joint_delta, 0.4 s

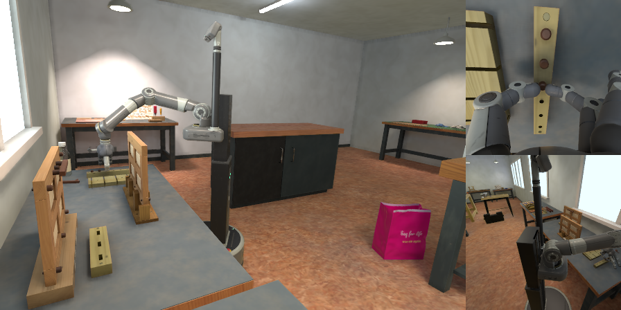R joints -3 73 50 78 135 -69 -37, 616 334 43, 4 -4 -100, 55 -83 5, 7, tips 0 -18 158, 30 117 163, 0 13 160, -30 116 164. Torso joints 870. Base. Camera -348 1955 567, 9 -97 -22, -99 -10 5

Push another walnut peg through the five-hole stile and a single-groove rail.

R502494503503505496501493t500506497i500487508m500491496r500488508 B500500500
